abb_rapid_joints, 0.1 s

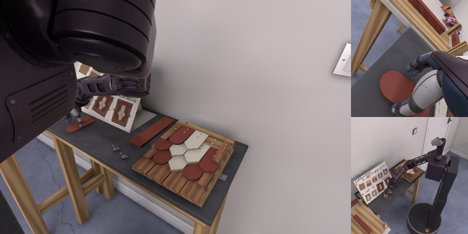R joints 58 -8 -94 56 61 -36 2, 464 221 29, 0 0 -100, 38 93 0, 62, tips 13 2 104, 20 76 105, 5 76 106, -8 34 56, -18 33 49. Torso joints 768. Base. Camera -153 -272 475, 86 11 -50, 16 -98 6
MoveAbsJ [57.6,-7.6,-93.9,55.8,60.9,-36.3,1.6], vmax, fine, tool0;
g_MoveTo 61.6;
Set_thumb [12.5,2.2,104.5];
Set_index [20.3,76.3,105.2];
Set_middle [5.1,76.4,105.5];
Set_ring [-8.3,33.6,55.7];
Set_little [-18.1,33.2,49.4];
Set_torso [767.8];
Set_base [0.0,0.0,0.0];

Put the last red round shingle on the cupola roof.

MoveAbsJ [56.3,-8.5,-94.0,53.1,61.6,-34.8,-0.5], vmax, fine, tool0;
g_MoveTo 60.7;
Set_thumb [12.5,2.7,104.5];
Set_index [20.3,75.9,105.2];
Set_middle [5.1,76.0,105.5];
Set_little [-17.9,33.2,49.1];
